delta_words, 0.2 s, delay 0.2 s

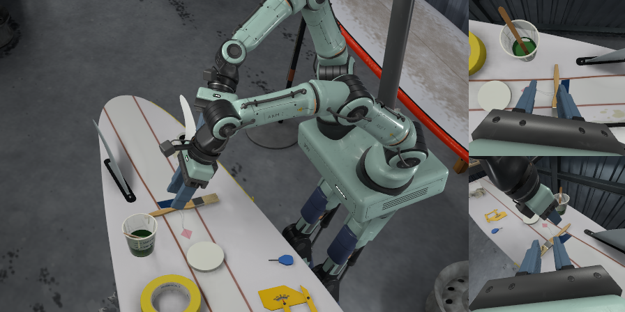R -23 916 1062, -23 54 -81, -96 -2 26, 27. L -83 970 938, -42 90 -12, -24 2 97, 41. Camera 2061, 3 67 74, 100 -5 0

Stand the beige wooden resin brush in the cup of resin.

R right 13 down 3 away 28 tipaway 7 ccw 3 tipright 3 L left 27 down 5 away 24 ccw 1 tipright 1
